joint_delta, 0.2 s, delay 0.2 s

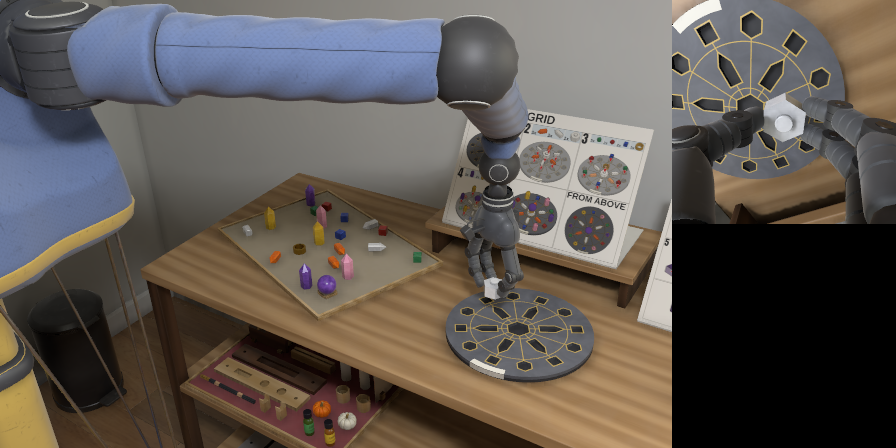R joints 91 61 -121 91 -60 0 52, 708 -565 111, -1 -1 -100, 37 93 -1, 34, tips 0 -29 176, 15 27 178, -15 28 178. Torso joints 903. Base. Camera -412 -1238 981, 62 62 -48, 68 -73 -7

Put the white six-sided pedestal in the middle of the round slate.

R455501500431539516456485t500510497i500492498m500491498 B500500500
